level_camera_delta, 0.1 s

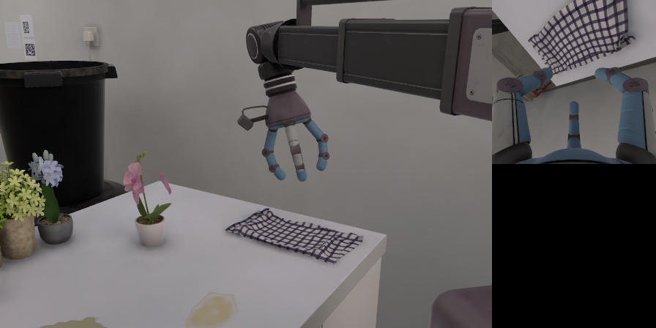R 104 270 886, 25 95 -17, 8 15 98, 73, tips 0 -45 146, 39 22 146, -38 22 146. Camera 1367, 0 28 96, 100 0 0

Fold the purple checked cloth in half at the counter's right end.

R500505500500500500501t500500500i500500500m500500500
